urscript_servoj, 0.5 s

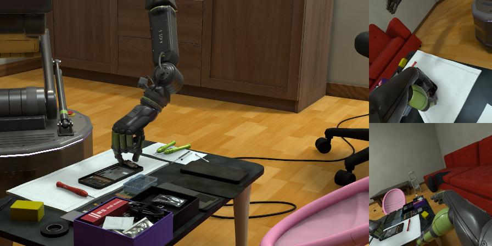R joints 30 38 -24 82 101 -42 1, 580 -169 519, 6 86 -50, 97 6 22, 96, tips 15 -12 123, 21 106 124, 4 106 125, -13 107 122, -28 104 102. L joints 79 37 -141 55 5 39 62, 513 294 294, 4 -1 -100, -29 96 -2, 12, tips 15 -28 124, 15 -65 126, 7 -44 74, -10 -40 66, -21 -39 59. Torso joints 14. Camera 1878 70 796, -93 25 -28, 25 97 2
servoj([0.5153, 0.6590, -0.4250, 1.4279, 1.7583, -0.7274, 0.0152]) # right
rq_move(0) # right
set_thumb([0.015, -0.012, 0.123]) # right
set_index([0.021, 0.106, 0.124]) # right
set_middle([0.004, 0.106, 0.125]) # right
set_ring([-0.013, 0.107, 0.122]) # right
set_little([-0.028, 0.104, 0.102]) # right
servoj([1.3770, 0.6521, -2.4544, 0.9545, 0.0941, 0.6881, 1.0848]) # left
rq_move(224) # left
set_thumb([0.015, -0.028, 0.124]) # left
set_index([0.015, -0.065, 0.126]) # left
set_middle([0.007, -0.044, 0.074]) # left
set_ring([-0.010, -0.040, 0.066]) # left
set_little([-0.021, -0.039, 0.059]) # left
set_torso([0.014])

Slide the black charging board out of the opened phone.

servoj([1.3800, 0.6506, -2.4560, 0.9565, 0.0943, 0.6871, 1.0869]) # left
rq_move(226) # left
set_thumb([0.015, -0.027, 0.124]) # left
set_middle([0.007, -0.044, 0.073]) # left
